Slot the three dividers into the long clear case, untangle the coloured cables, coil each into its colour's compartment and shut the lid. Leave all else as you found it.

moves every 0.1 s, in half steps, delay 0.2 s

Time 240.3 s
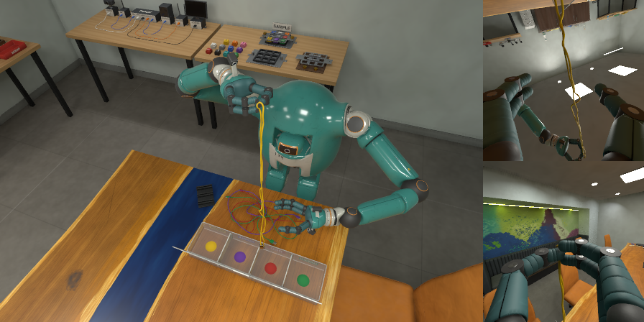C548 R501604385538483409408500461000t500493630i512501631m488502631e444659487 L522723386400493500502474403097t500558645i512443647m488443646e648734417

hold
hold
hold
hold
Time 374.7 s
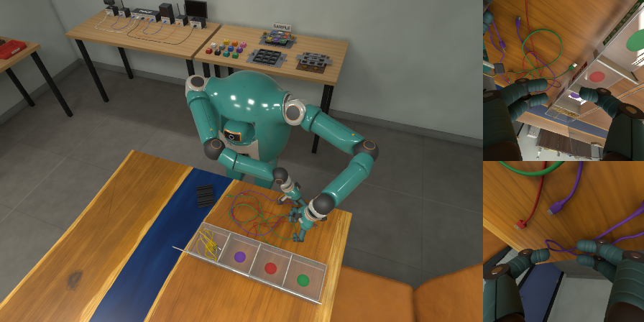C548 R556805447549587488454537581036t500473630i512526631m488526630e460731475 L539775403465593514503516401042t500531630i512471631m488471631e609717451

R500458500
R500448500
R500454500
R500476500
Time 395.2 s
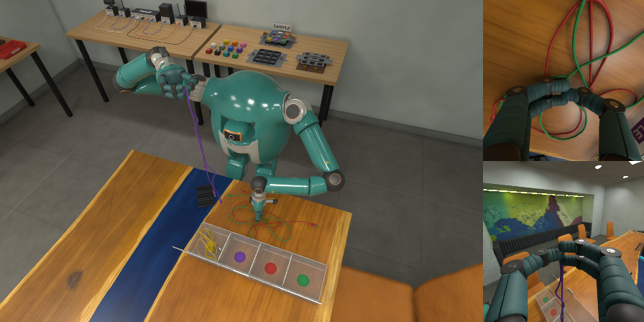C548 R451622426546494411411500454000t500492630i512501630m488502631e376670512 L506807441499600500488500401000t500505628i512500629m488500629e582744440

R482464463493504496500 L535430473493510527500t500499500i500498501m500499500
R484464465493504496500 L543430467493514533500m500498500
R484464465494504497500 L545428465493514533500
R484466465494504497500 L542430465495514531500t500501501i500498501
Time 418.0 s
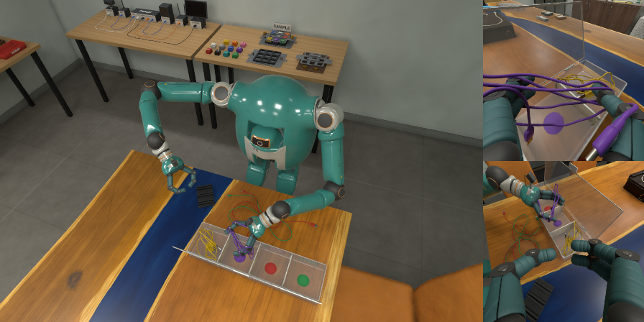C548 R430751437550564442425500434020t500481630i512518631m488518631e388704544 L478783394417543465461500592087t500553645i512448647m488448647e589777450

R483532520
R492514509
hold
Lm500501500
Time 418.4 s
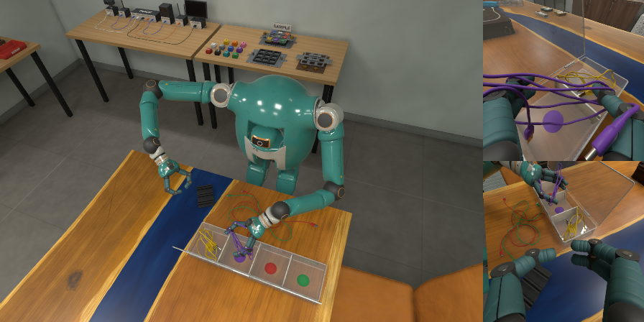C548 R425762443552564444427500432020t500481630i512518631m488518631e388705548 L478784394417544465461500592088t500553645i512448647m488448647e589777450

hold
L501500501499500499500
L507506501503500491500m500499500e496502499
L511514500507500484500m500499500
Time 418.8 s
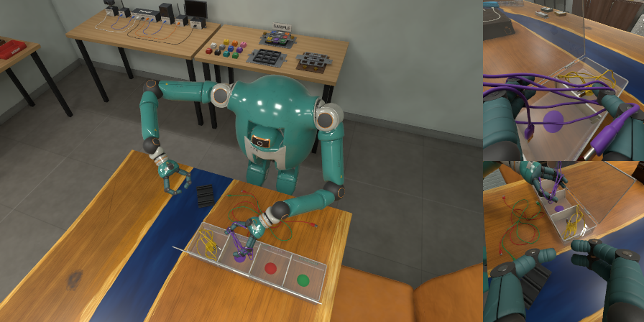C548 R425762443552564444427500432020t500481630i512518631m488518631e388705548 L478784394417544465461500592087t500553645i512448647m488449647e589777450

L516520498511500477500
L520524497512500470500
L517528494515500467500
R500502500 L513524493515498467500
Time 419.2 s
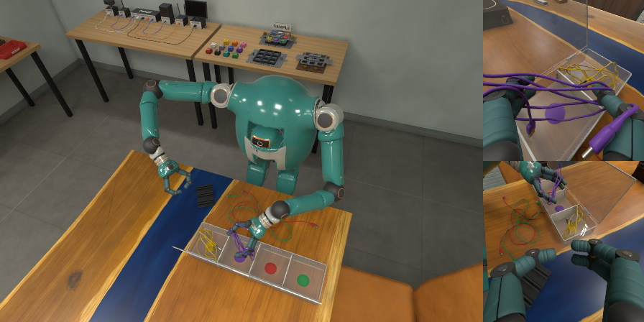C548 R425761443552564444427500432020t500481630i512518631m488518631e388705548 L481787394424557468461500592088t500553645i512448647m488448647e588774446

L510518493511500472500
L506512494508500480500
L503506497504500490500t500499500
hold
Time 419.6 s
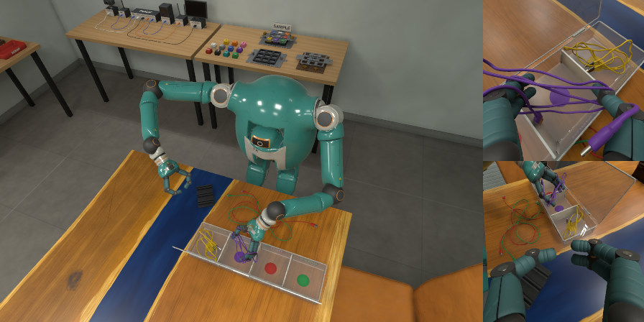C548 R425762443552564444427500432020t500481630i512518631m488518631e388705548 L484793392439575474461500592088t500553645i512448647m488448647e584769439

hold
hold
hold
hold
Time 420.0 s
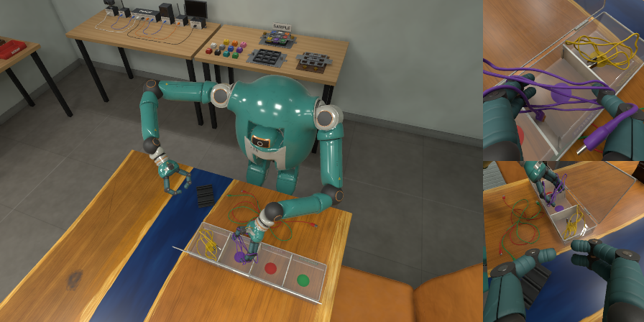C548 R425762443552564444427500432020t500481630i512518631m488518631e388705548 L484793392441577475461500592087t500553645i512448647m488448647e583769439

L500502500501500499500t500493500i500507500m500507500
L499506499503500494500t500488494i500512494m500512494
L499510499504500490500i500512493m500512493
L499510499504500490500t500493493i500512486m500512486
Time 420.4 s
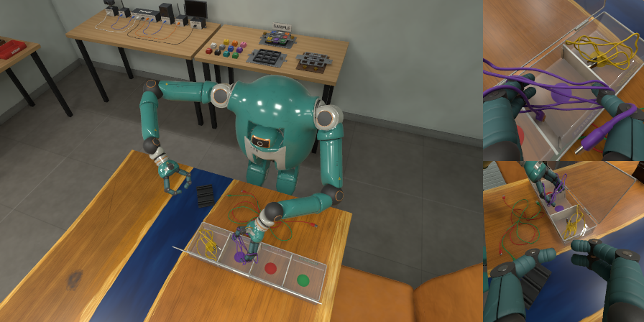C548 R425762443552564444427500432020t500481630i512518631m488518631e388705548 L484794392442577475461500592080t500549645i512452647m488452646e583768438

L499510499504500490500t500494492i500505493m500505493
L499510499505500489500t500496494i500504493m500504493
L497508500505500489500
L497510500505500489500t500499499
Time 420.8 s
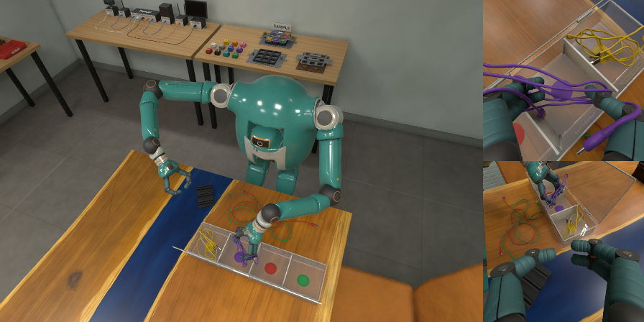C548 R425762443552564444427500432020t500481630i512518631m488518631e388705548 L484796392448583478461500592055t500538636i512466635m488466635e579766436

L499510499504500490500t500499498
L500510497504500490500t500498500i500501499m500501499
L499512499504500487500t500498502i500504498m500504498
L496510499508500483500t500496501i500506498m500506498
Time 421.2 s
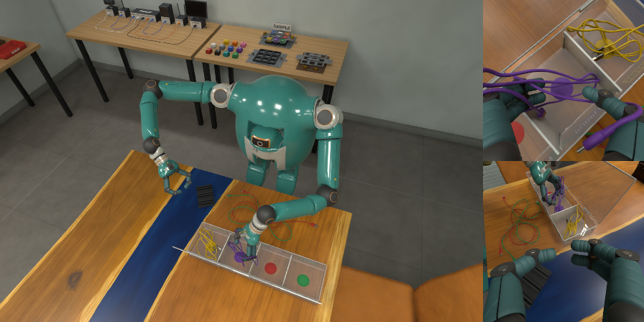C548 R425762443552564444427500432020t500481630i512518631m488518631e388705548 L484798392455587481461500592051t500535632i512467632m488467632e576764434

L499510499510500479500
L499510499510500476500t500498497
L497512500510500476500
L496510499511500474500t500500497e446474492
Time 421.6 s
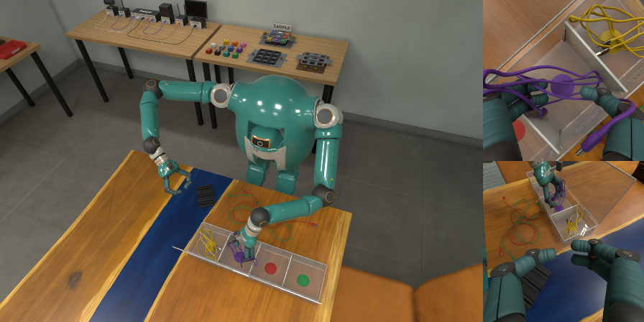C548 R425762443552564444427500432020t500481630i512518631m488518631e388705548 L484801392468594486461500592042t500532633i512472630m488473630e568759431

L497510497511500474500e442470494
L496508499511500474500t500501499
L497506500510500476500t500499499i500502501m500502501
L499510501510500479500
